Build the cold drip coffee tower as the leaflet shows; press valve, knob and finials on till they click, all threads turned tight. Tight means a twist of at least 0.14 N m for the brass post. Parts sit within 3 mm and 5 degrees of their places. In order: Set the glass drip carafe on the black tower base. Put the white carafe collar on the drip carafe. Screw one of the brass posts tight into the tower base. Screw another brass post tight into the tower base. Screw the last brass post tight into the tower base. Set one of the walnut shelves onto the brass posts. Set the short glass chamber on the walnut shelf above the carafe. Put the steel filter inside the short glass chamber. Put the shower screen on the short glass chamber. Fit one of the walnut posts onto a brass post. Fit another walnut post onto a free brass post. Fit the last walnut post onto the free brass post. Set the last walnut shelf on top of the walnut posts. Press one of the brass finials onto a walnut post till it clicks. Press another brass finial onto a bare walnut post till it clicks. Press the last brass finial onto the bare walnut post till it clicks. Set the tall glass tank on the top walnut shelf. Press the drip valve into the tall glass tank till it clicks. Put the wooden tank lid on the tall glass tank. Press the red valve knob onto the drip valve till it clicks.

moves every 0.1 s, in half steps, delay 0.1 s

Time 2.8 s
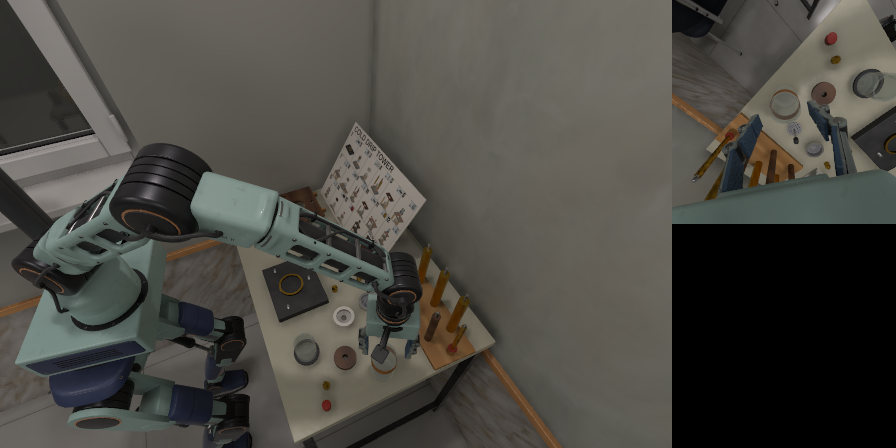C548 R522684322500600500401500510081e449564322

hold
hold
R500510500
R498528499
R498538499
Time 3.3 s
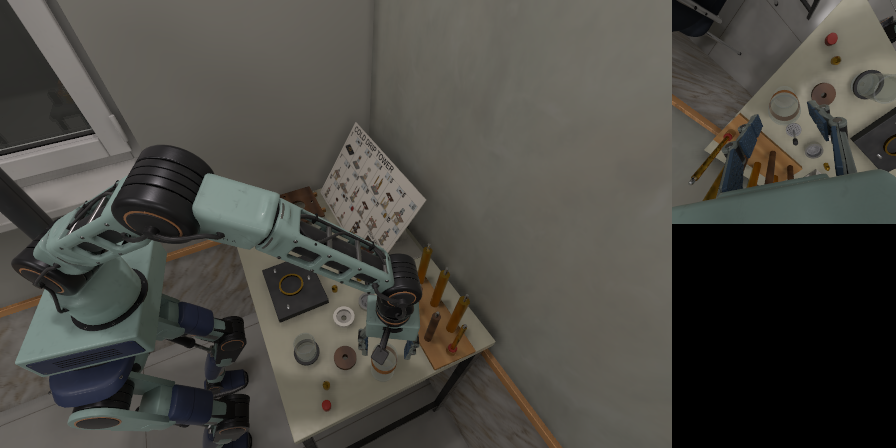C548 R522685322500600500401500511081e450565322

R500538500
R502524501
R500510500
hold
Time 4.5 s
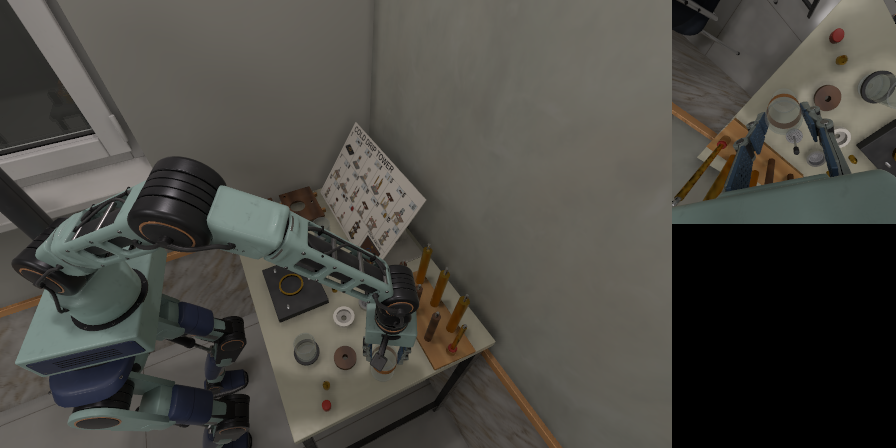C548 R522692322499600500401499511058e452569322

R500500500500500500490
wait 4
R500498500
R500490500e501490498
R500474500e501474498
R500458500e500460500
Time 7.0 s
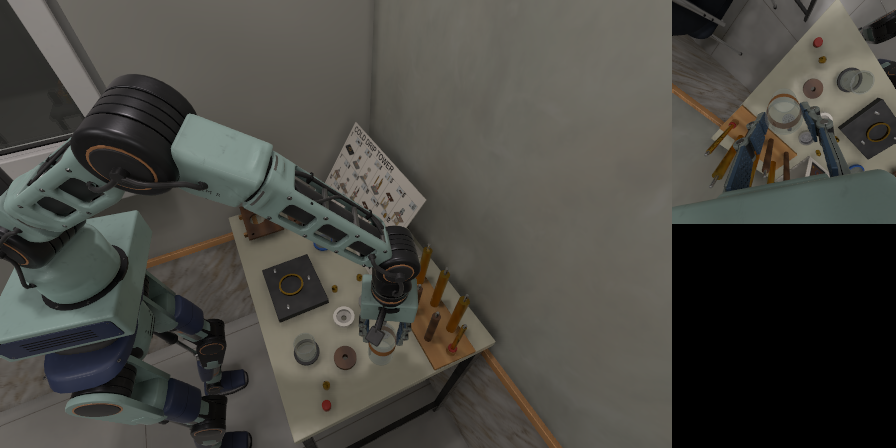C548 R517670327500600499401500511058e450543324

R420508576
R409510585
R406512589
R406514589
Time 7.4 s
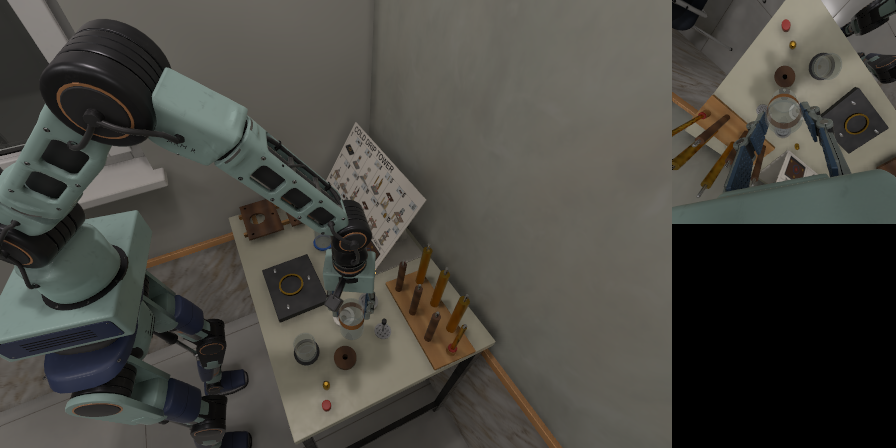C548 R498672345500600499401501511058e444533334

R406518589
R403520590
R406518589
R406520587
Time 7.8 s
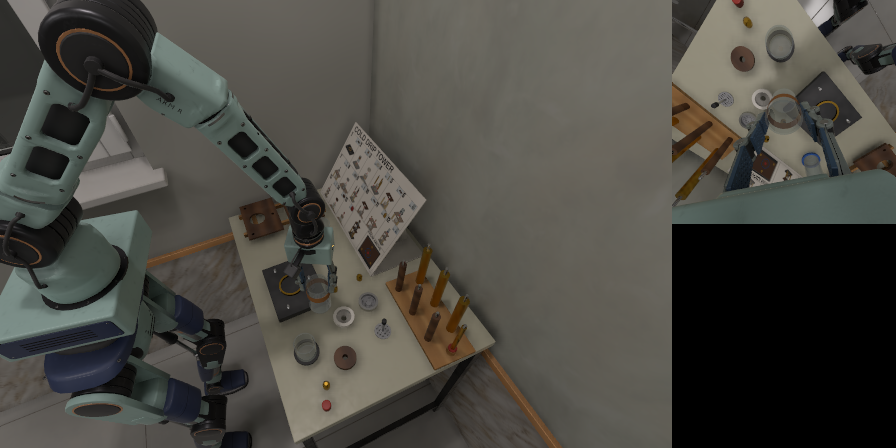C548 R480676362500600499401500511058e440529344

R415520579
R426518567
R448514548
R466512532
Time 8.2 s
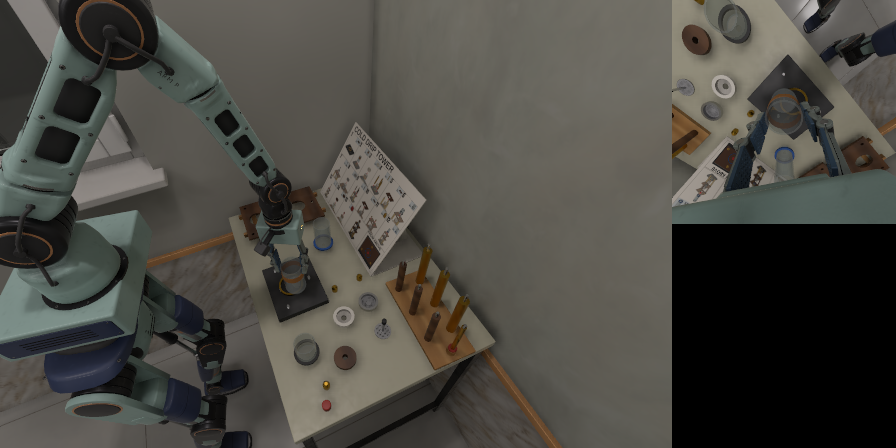C548 R461680379500600499401500511058e435528362

R484506514
R495502503
hold
hold
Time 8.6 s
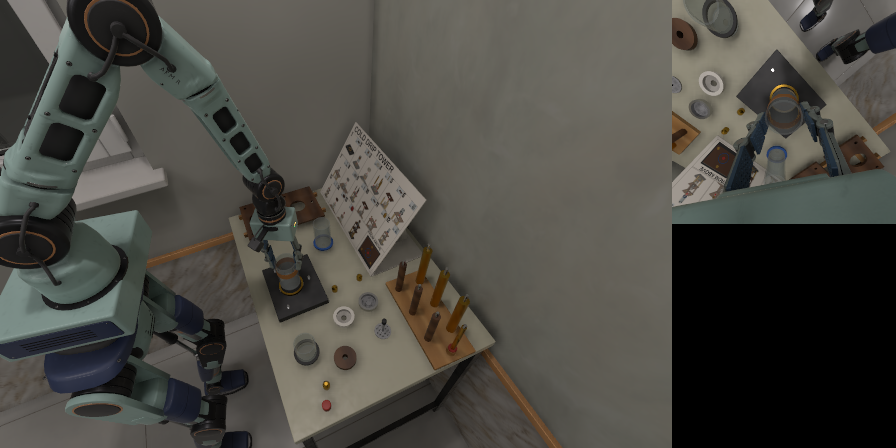C548 R459681381500600499401500511058e435529363

R499506502
R499514502
R500516500
R500514500
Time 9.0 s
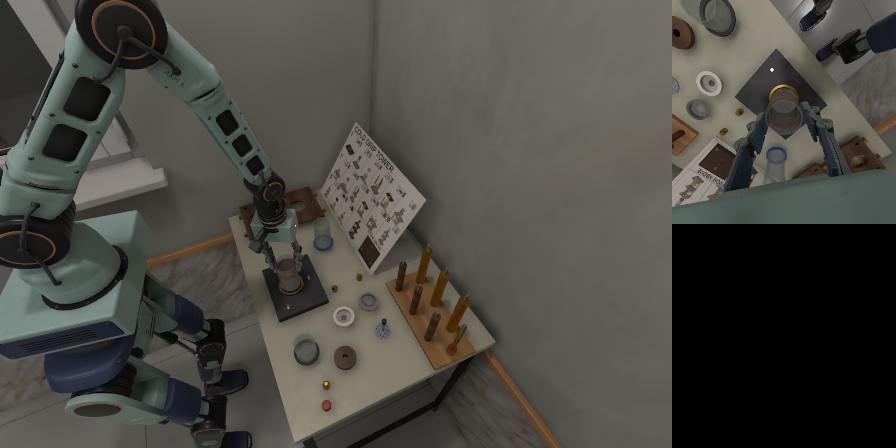C548 R459684381500600499401500511058e436531365

R500512500
R502512501
hold
hold
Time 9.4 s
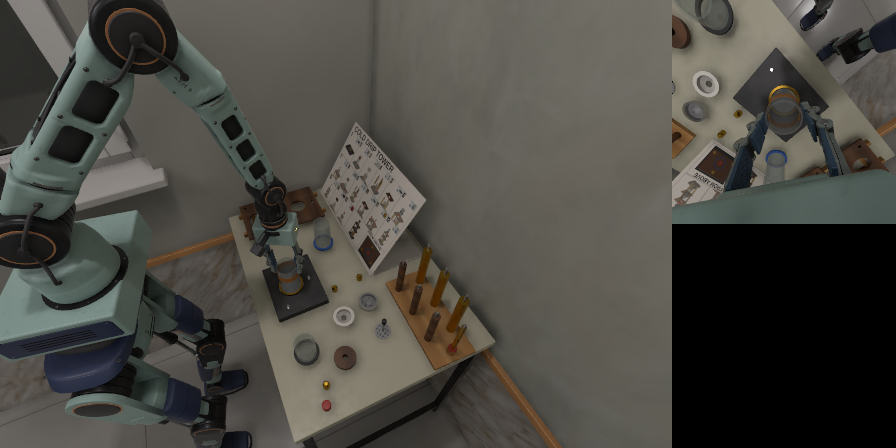C548 R460686381499600499401500511058e437532366

R500502500500500500523
hold
hold
hold
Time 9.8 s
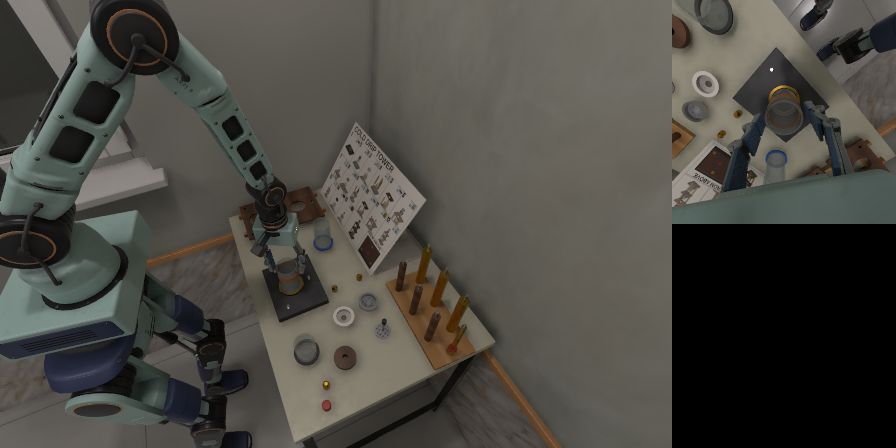C548 R460686381499600499401500511081e438533366

R500496500
R500482500
R501466498
R505462495
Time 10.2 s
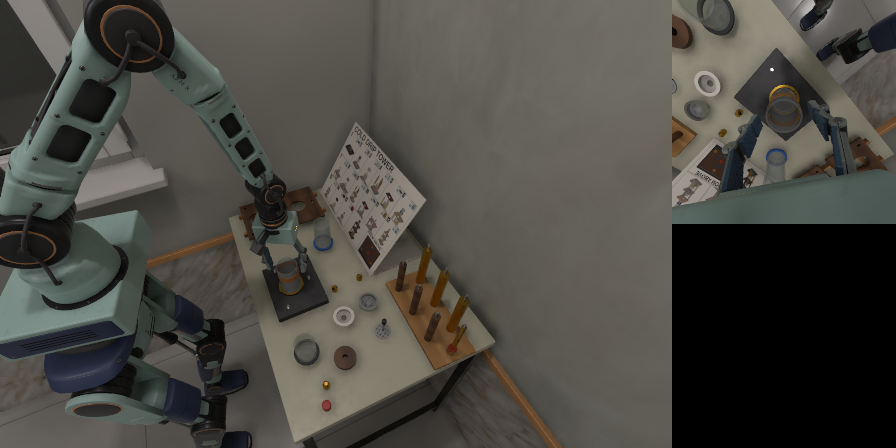C548 R460683381500600499401500511081e437531365

R513466491
R535472478
R557478464
R582488447
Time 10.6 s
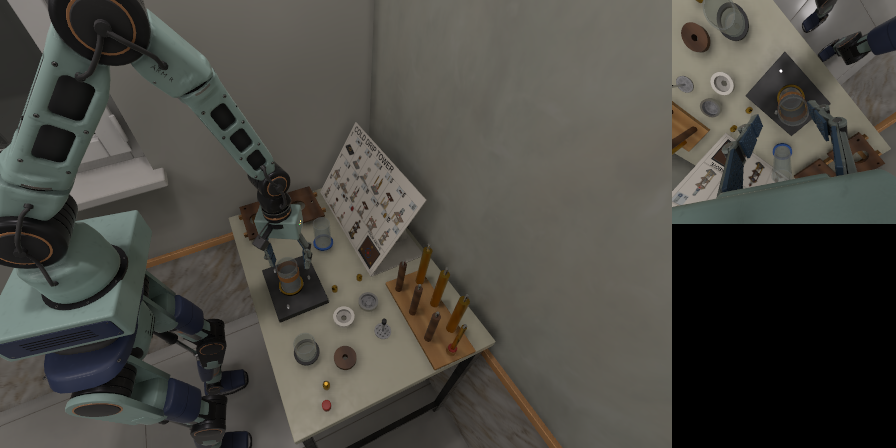C548 R467676376500600499401500511081e435527357

R599500440
R597518439
R592536442
R577554452
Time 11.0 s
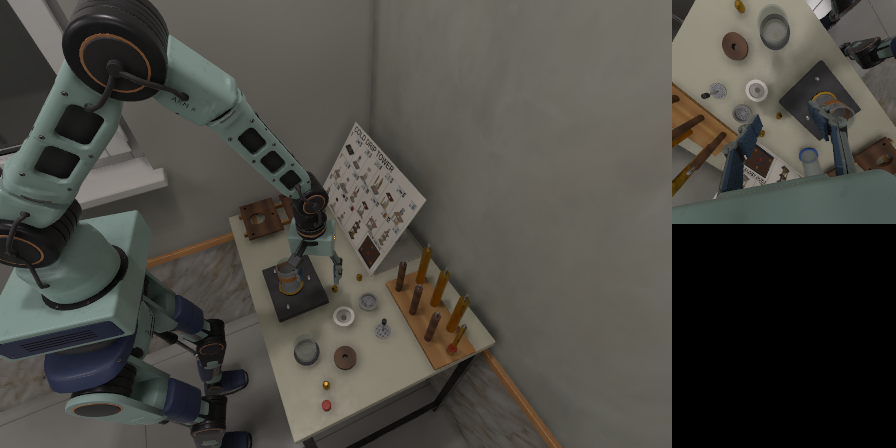C548 R487679363499600499401499511081e445535346

R560568462
R540580473
R527586484
R514572493501502498500
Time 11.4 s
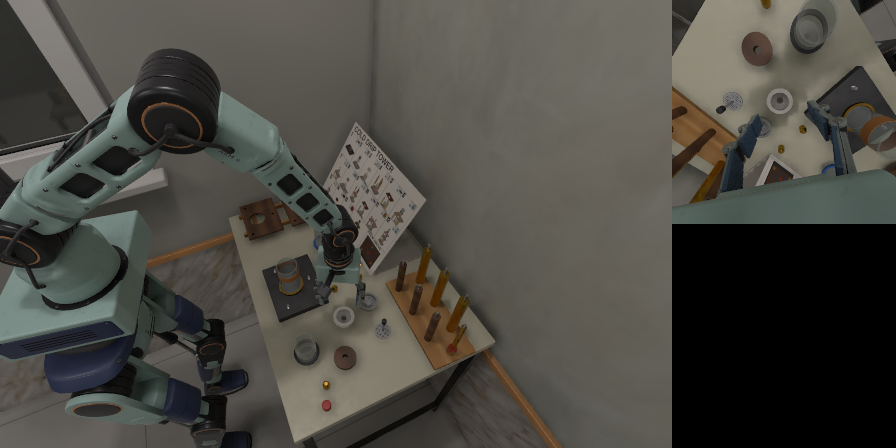C548 R497694357498600500401498511081e454546342

R505548497
R501524498
hold
hold
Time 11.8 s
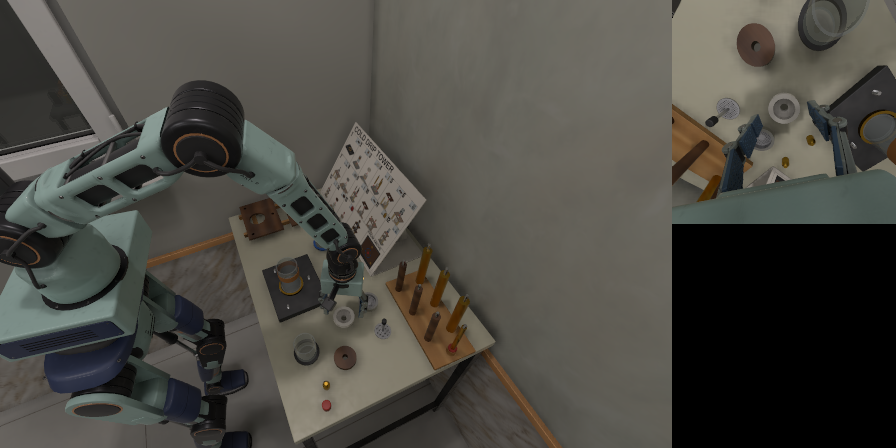C548 R498703356499600500401499511081e458556343

hold
hold
R499516502
R499532502
R500536500500498500500
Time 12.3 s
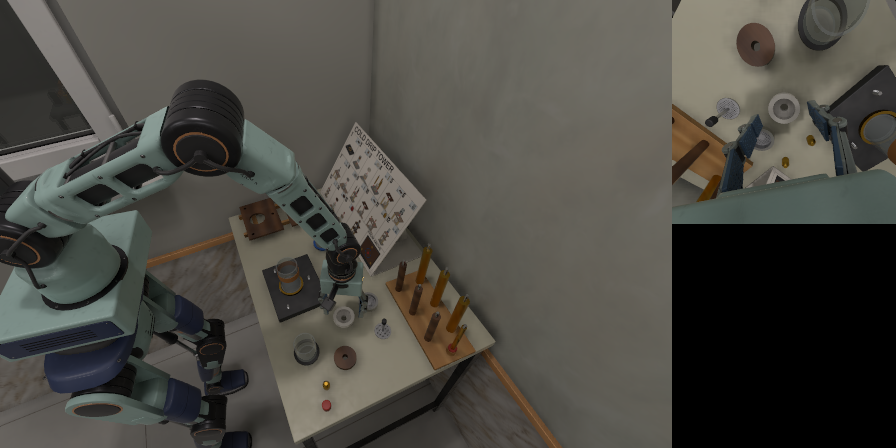C548 R498704356499600500401499511081e459556343

R502528501
R500516500
R500506500
hold
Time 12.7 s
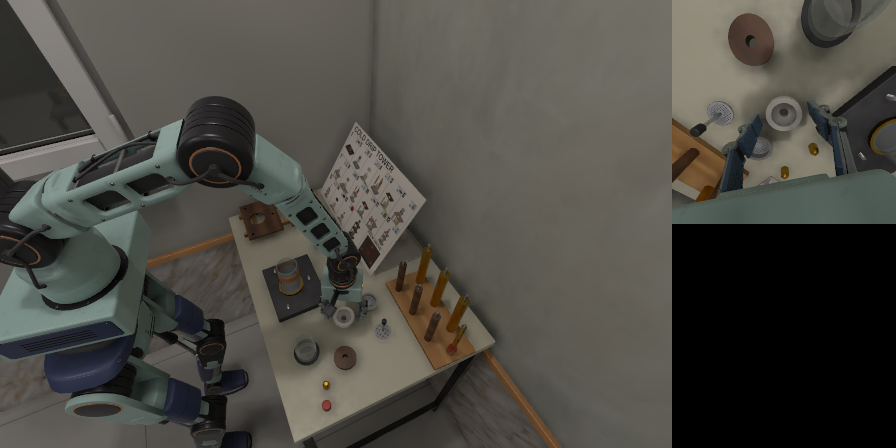C548 R498710356499600500401499511081e461562344

hold
R500500500500500500460
R500500500500500500460
R500500500500500500460
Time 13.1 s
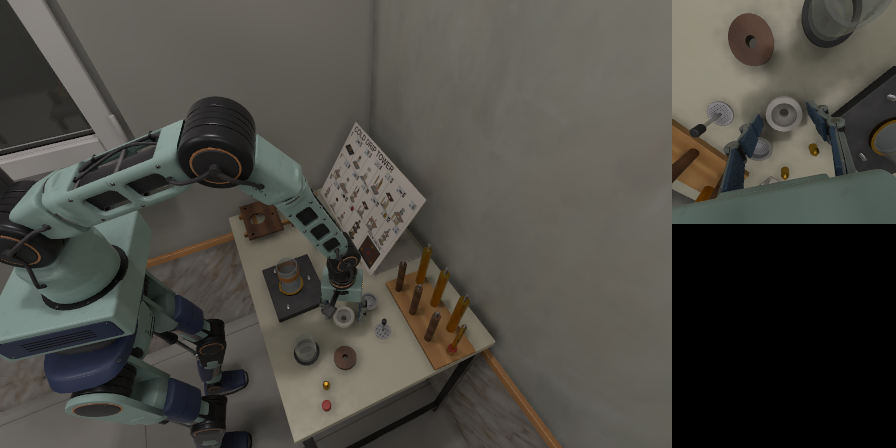C548 R498710356499600500401499511067e461562344

R500500500500500500460
R500500500500500500490
R500500500500500500490
R500500500500500500490
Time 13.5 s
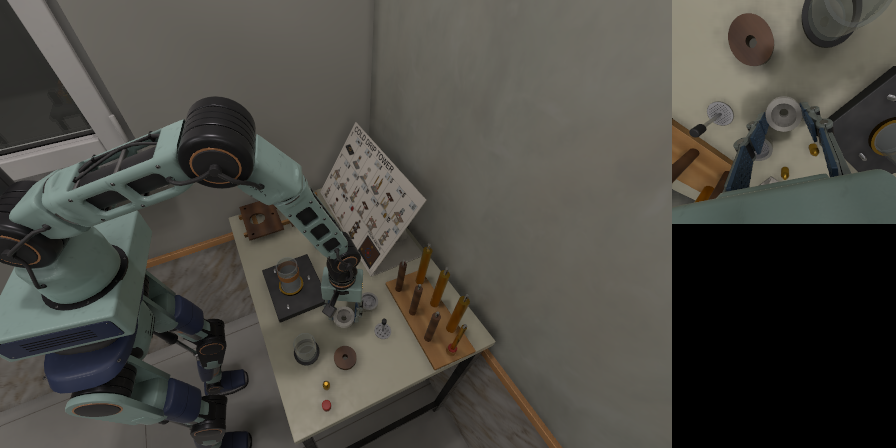C548 R498710356499600500401499511057e461562344

hold
R500490500
R499470502e488472507
R495440503
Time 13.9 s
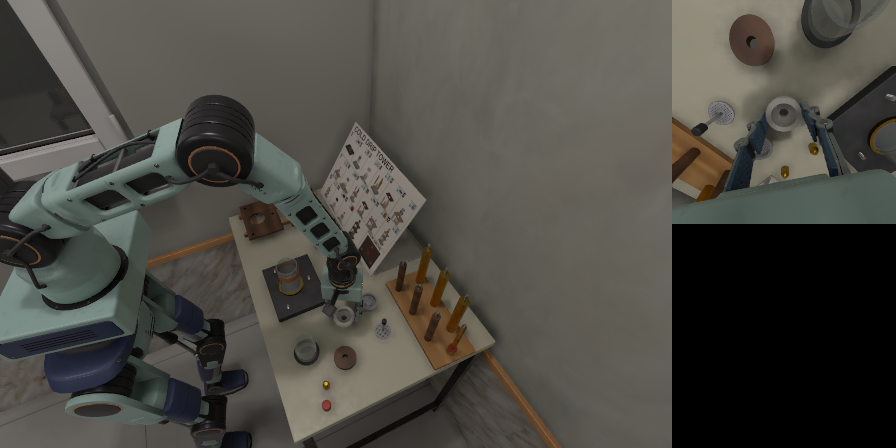C548 R498707357499600500401499511057e460559344

R490412506
R478400513
R465394522
R450404532
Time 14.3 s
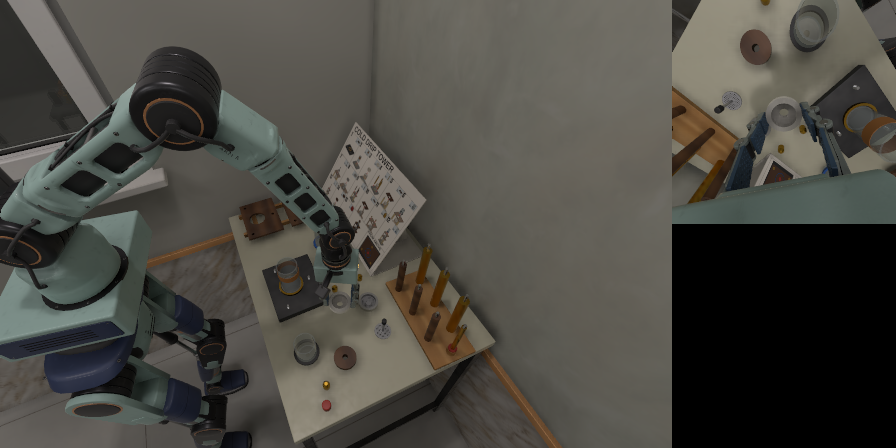C548 R495689359500600500401500511057e453546344

R435422543
R420446551
R408466558
R403486561
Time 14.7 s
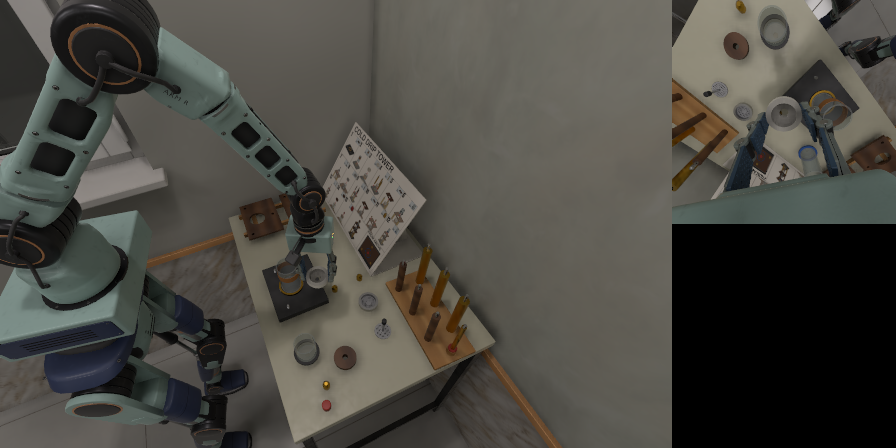C548 R479674368500600500401500511057e440530349

R408504556
R427514547
R452516533
R473514518
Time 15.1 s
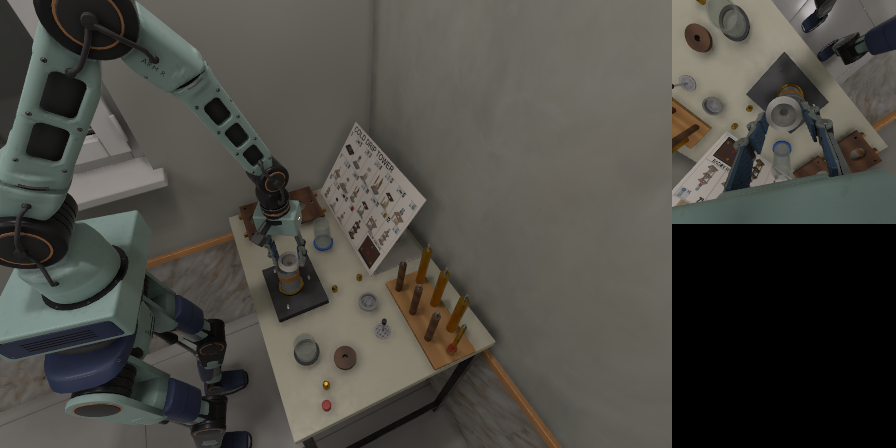C548 R461675380500600499401500511057e431525360

hold
hold
hold
R500508500
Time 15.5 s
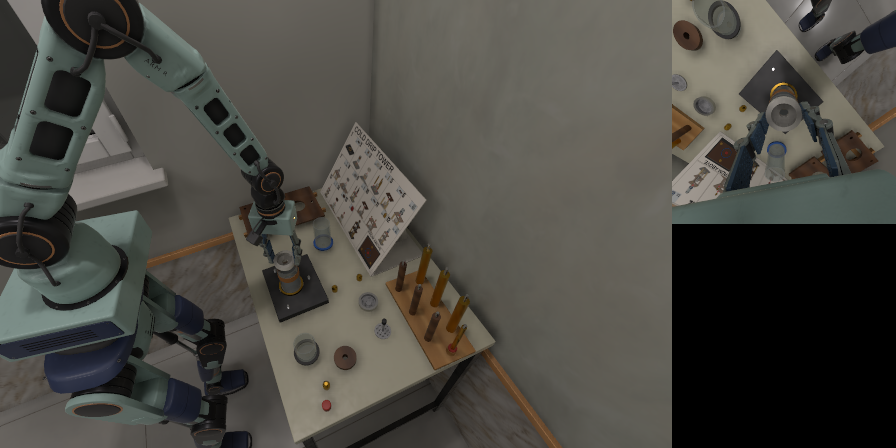C548 R460676381499600500401499511057e432525361

R499516502
R500516500
R500514500
R500514500
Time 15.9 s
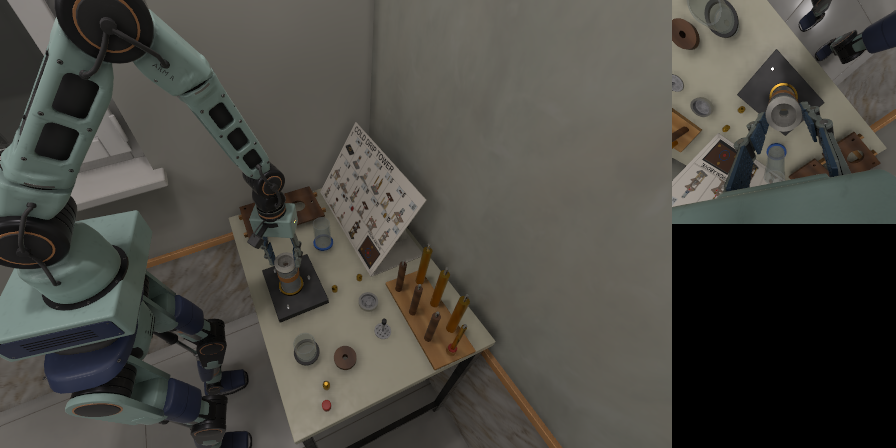C548 R459679381499600500401499511057e434528362

R502514501
R500508500
hold
hold
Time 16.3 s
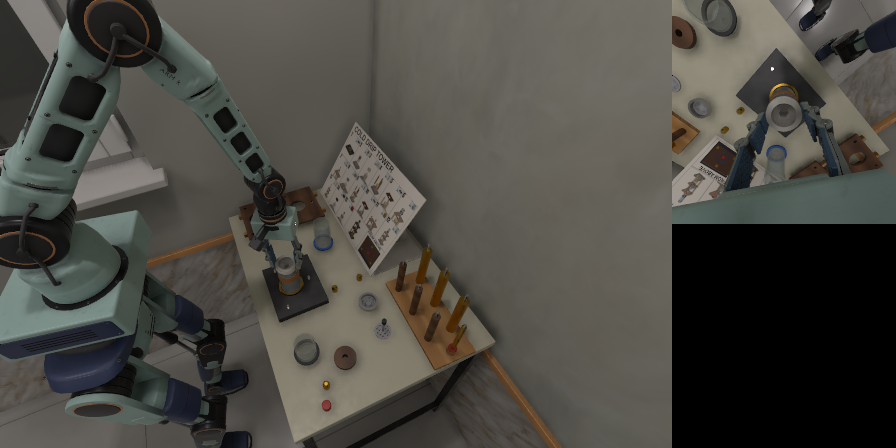C548 R460681381499600500401499511057e435529363

R500502500500500500518
hold
hold
hold
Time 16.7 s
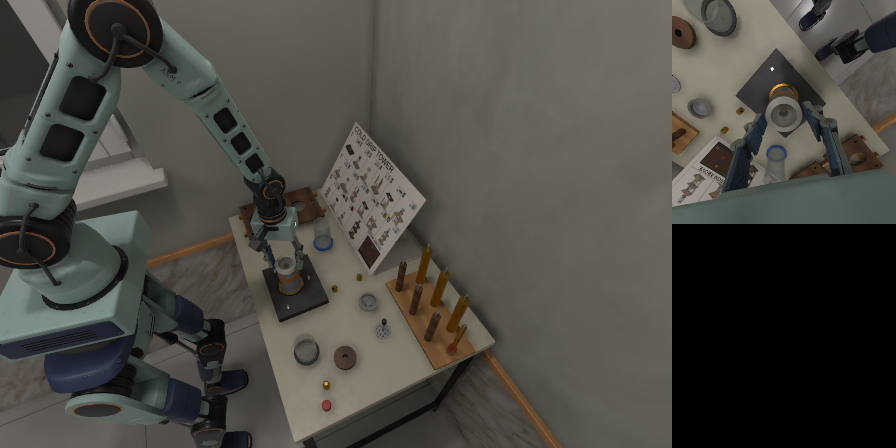C548 R460681381499600500401499511075e435529363

R500496500
R500484500
R500470500
R500464500
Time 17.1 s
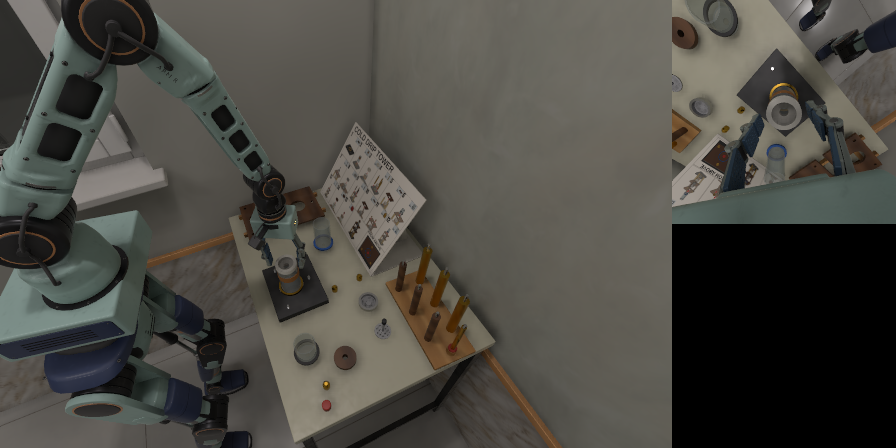C548 R460679381499600500401499511075e434528363

R500468500
R500482500
hold
hold
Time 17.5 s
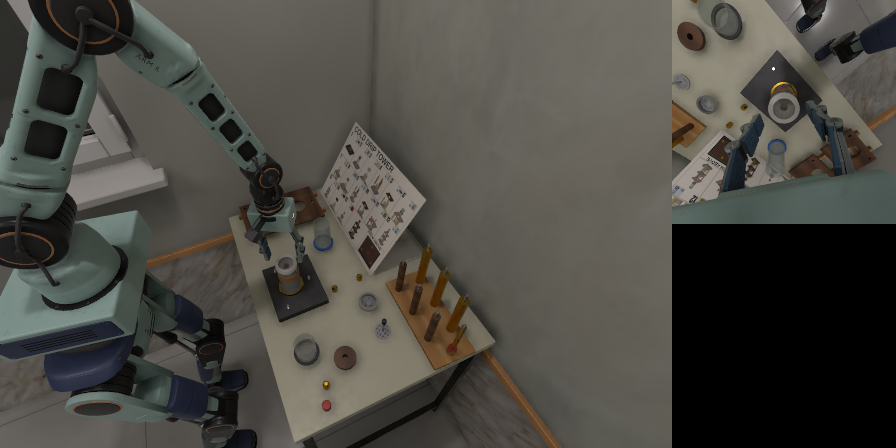C548 R460673381499600500401499511075e430524360

B501500500
B510499500
B525496500
B538494499
B543494499
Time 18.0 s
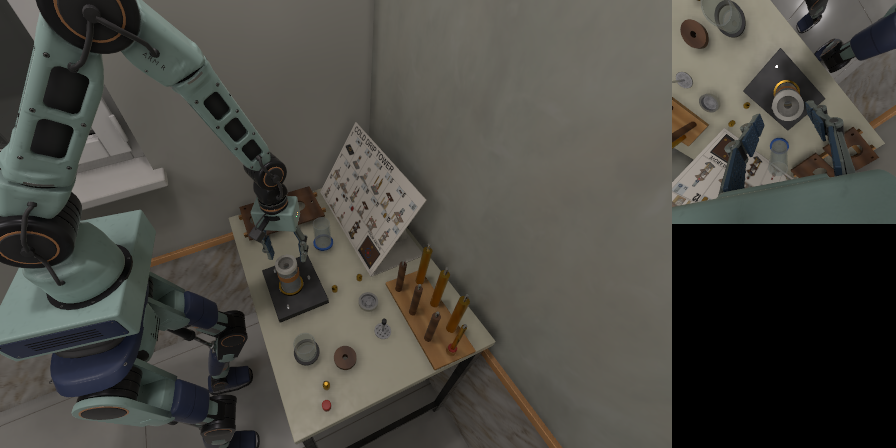C548 R466673382500600500401500511075e439524361

B537495499
B524497500
hold
hold
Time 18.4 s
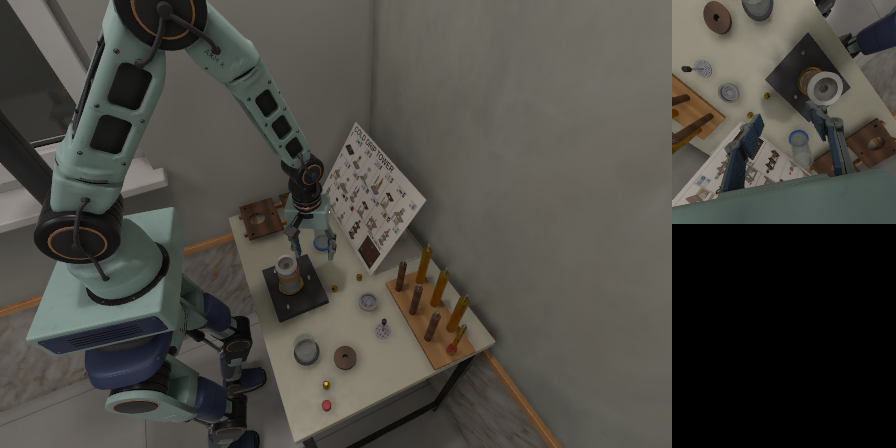C548 R481674383499600500401499511075e451524362

hold
hold
hold
hold
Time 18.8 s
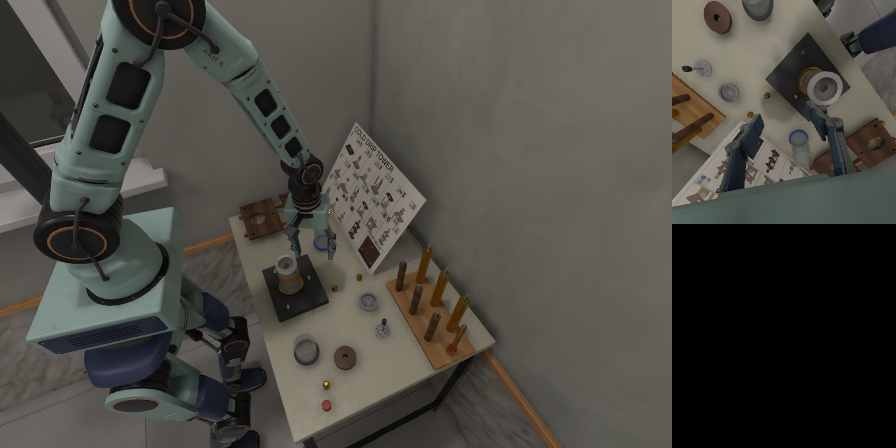C548 R480673383499600500401499511075e450524362

R514492495500498500467
R530484487500496500500
R556480478500494500500
R577480469500492500500
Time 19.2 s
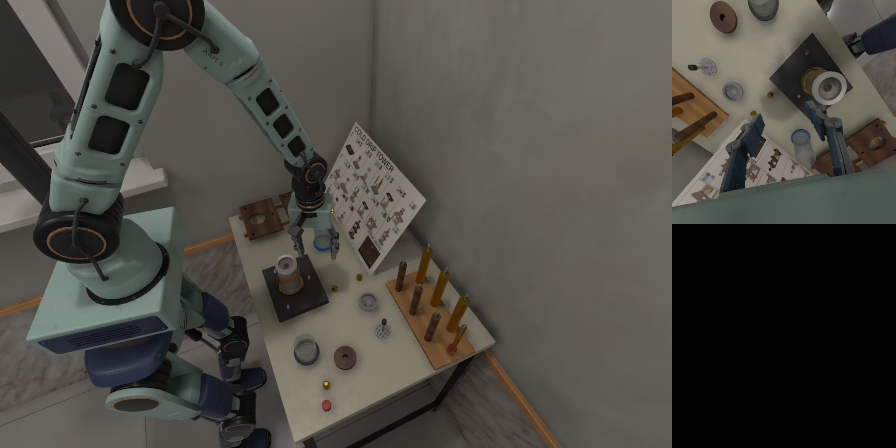C548 R483672382499600500400499509069e451523360

R597480462500490500500
R613478456500488500500
R618480453500486500500
R616482452501486498500
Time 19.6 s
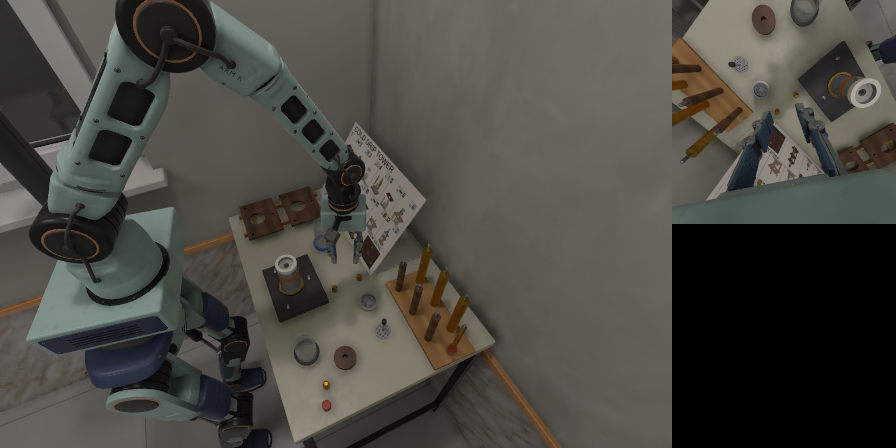C548 R507666372499600500400499500042e459529348

R616482454501486498500
R618484455501488498500
R620486453501488498500
R618488453501488498500
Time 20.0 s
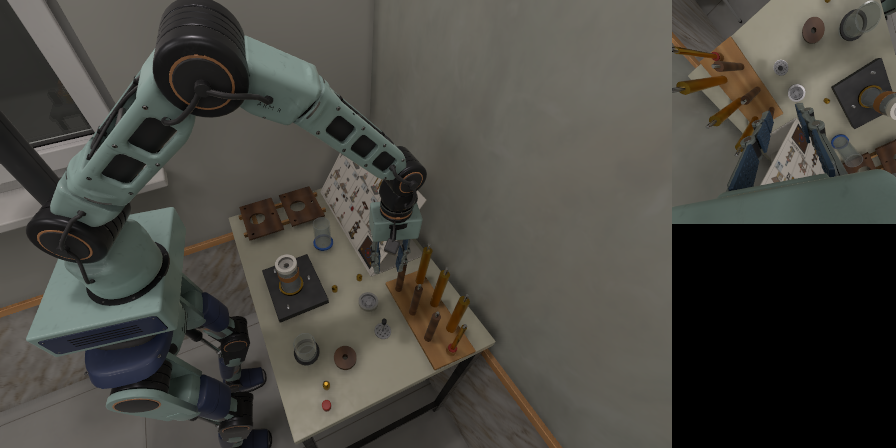C548 R529663363499600500400499491042e467536342

R620488453499486498500
R618492455499486498500
R604496459501490498500
R590498466501492496500
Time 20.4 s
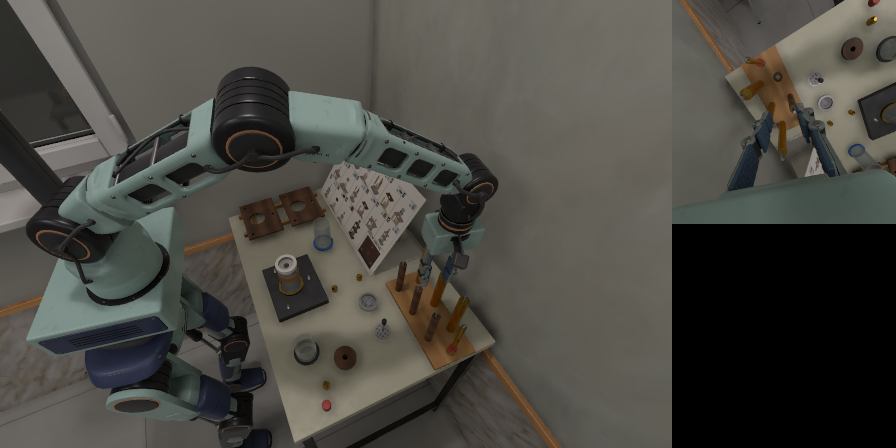C548 R554661353498600500402498481042e478553338

R564504478499494496500
R540508488499496498500
R520506495
hold
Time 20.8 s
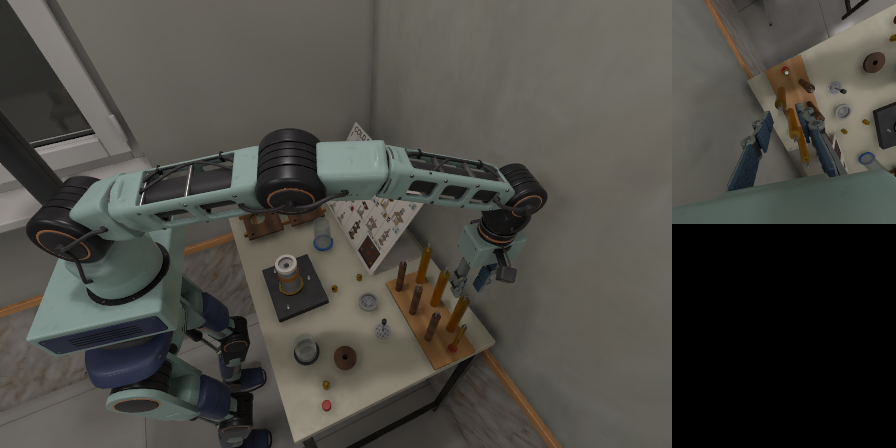C548 R569662347498600500403498476042e485574339

hold
hold
R502520501501500498500
R502540501
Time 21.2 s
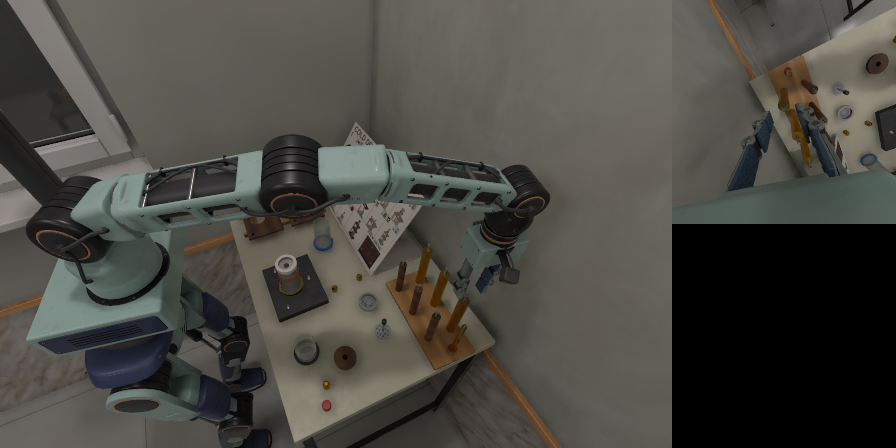C548 R569662347499600500403499476042e485573339

R500558500
R502562501
R502556501
R500542500
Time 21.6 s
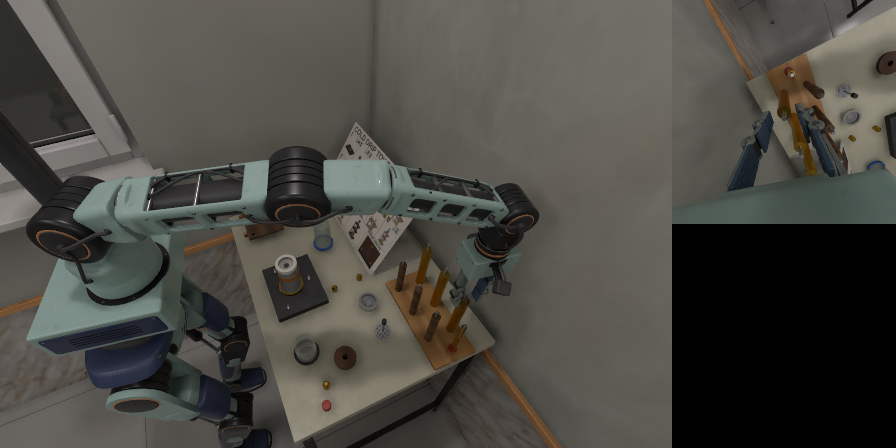C548 R570674347499600500403499476042e486581339

R500522500
R500506500
R500500500
hold
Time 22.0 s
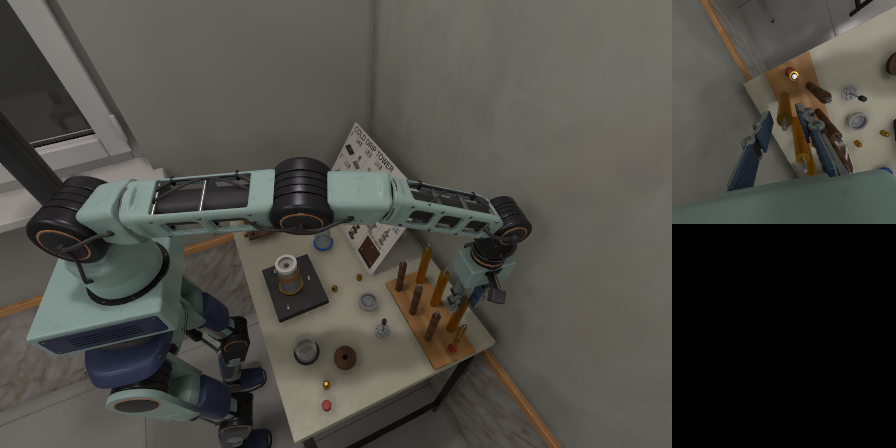C548 R570678347500600500403500476042e486583339

R500500500500498500460
R500500500500498500460
R500500500500500500460
hold
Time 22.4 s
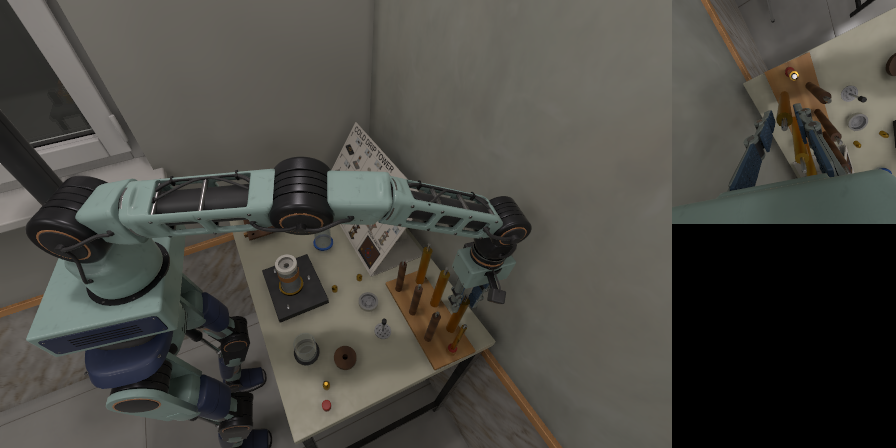C548 R570678347500600500403500475025e486582339

hold
hold
R500496500
R500480500
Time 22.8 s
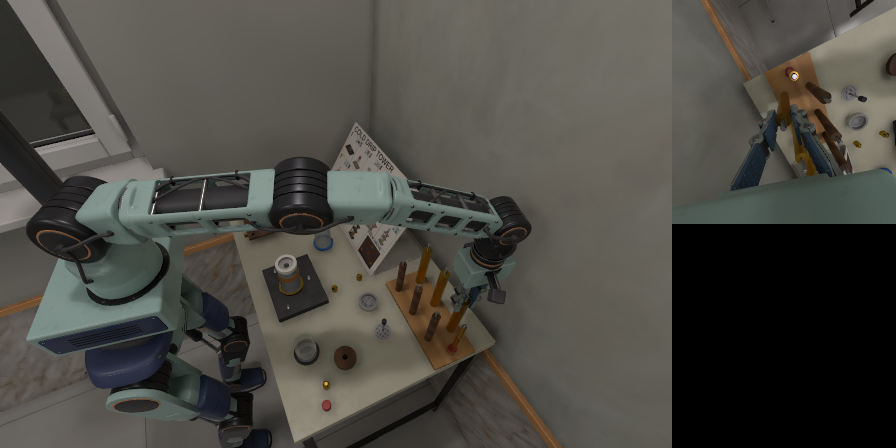C548 R570678347500600500403500476024e486582339

R500458500500496500500
R498426499500480500500
R493404502500462500500
R484386506500450500500
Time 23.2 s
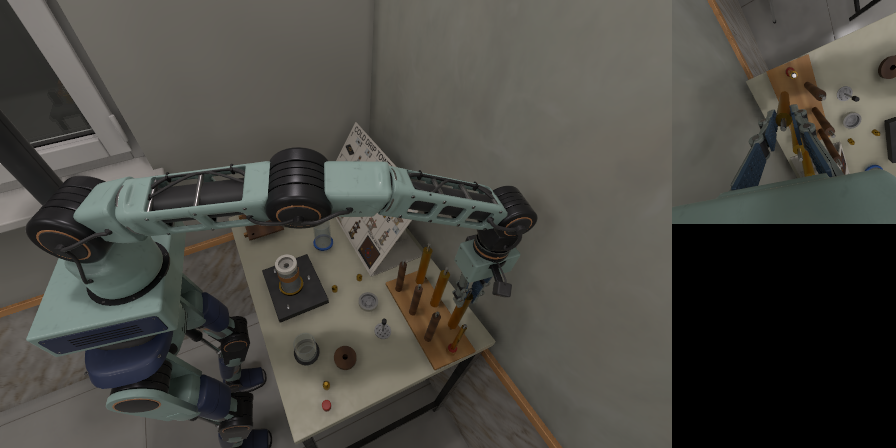C548 R570667347500600500406500466024e484572338

R470386513500444500500
R454404519500446500500
R436420524500448500500
R417444532499448502500
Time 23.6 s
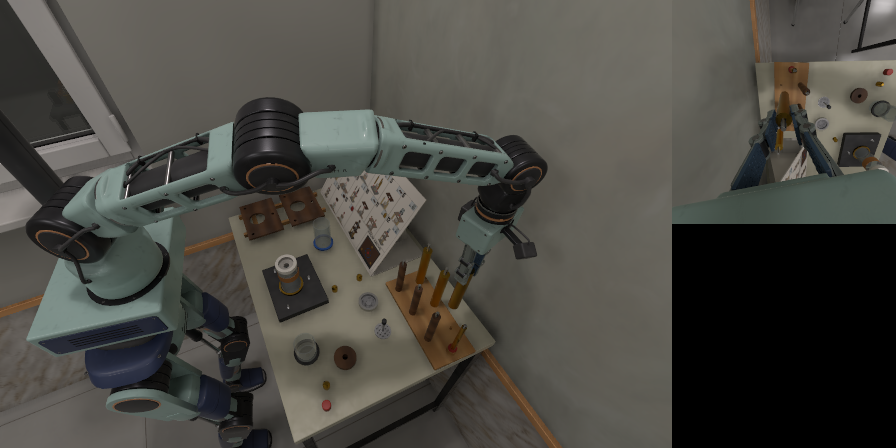C548 R563647350501600500424500435024e479556335

R403462538499444502500
R389482545499440502500
R382498547499440502500
R379516549499438504500
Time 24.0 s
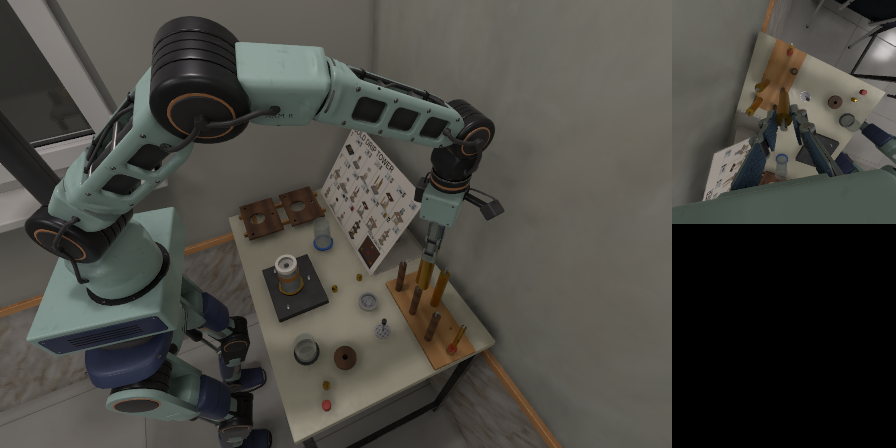C548 R539638359502600500463500407024e461530332

R380526547499436504500
R382536547501436504500
R382542545499436502500
R385550544499436502500
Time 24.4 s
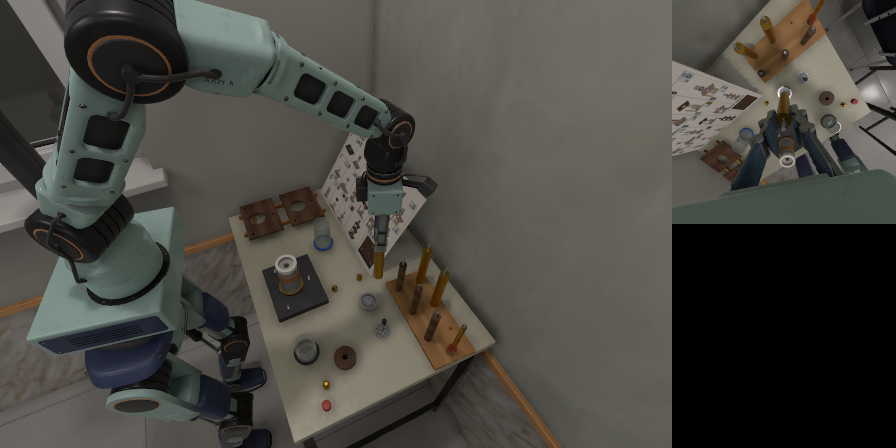C548 R517644368501600499505499400024e453524332

R389552545499436502500
R391556544499436502500
R394560542499436502500
R405558539501442502500
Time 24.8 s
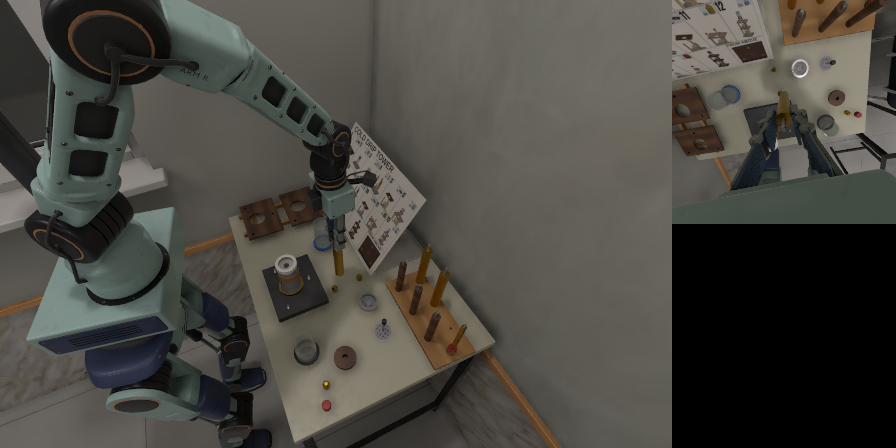C548 R489657379501600499557499418024e451521337

R421554533501452502500
R442544522499464502500
R463532513499476502500
R482516506499488502500
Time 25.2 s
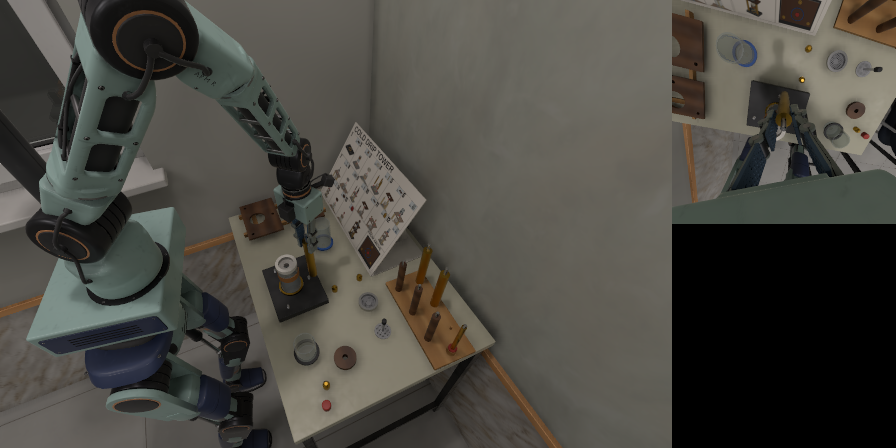C548 R474668386501600500581499441024e454524344

hold
hold
hold
R499506502
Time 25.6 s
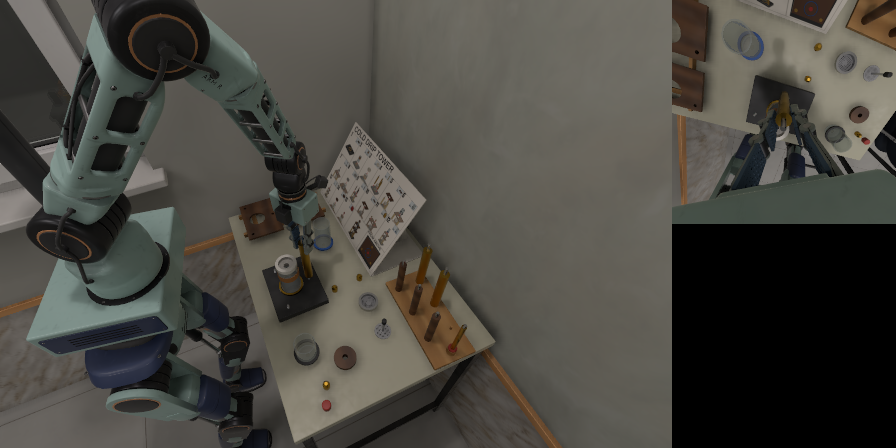C548 R472669386500600500583500444024e455524344

R499514504
R499516504
R500514500
R501512498
